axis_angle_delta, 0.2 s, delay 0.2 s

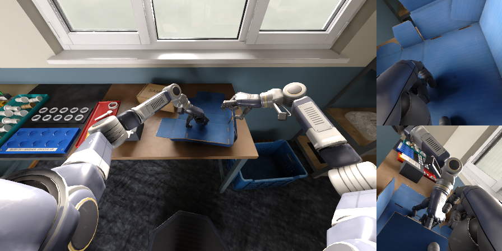R 558 -92 141, 3 47 -88, 6 88 47, 33, tips 15 14 109, 16 80 111, 6 44 74, -10 40 67, -21 39 60. L 576 46 2, -19 -8 -98, -33 95 -1, 33, tips 16 -14 108, 15 -80 110, 6 -44 74, -10 -40 66, -21 -39 60. Base. Head 10 50. Camera 106 13 574, 63 11 -77, 17 -99 0

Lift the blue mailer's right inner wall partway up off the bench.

right position: 0.3 -4.3 1.9; rotation: -0.99 0.13 -0.04 2.6; gripper: 3.4; thumb: -0.1 0.0 0.1; index: 0.0 0.0 0.0; middle: 0.0 0.0 0.0; ring: 0.0 0.0 -0.1; little: 0.0 0.0 0.0
left position: -0.2 0.1 -1.7; rotation: 0.48 0.85 0.19 0.7; gripper: 3.5; thumb: 0.1 0.0 0.3; index: -0.2 -0.4 0.2; middle: 0.0 0.0 0.0; ring: 0.0 0.0 0.0; little: 0.0 0.0 0.0
base: 0.0 0.0 0.0
head: -0.1 0.0
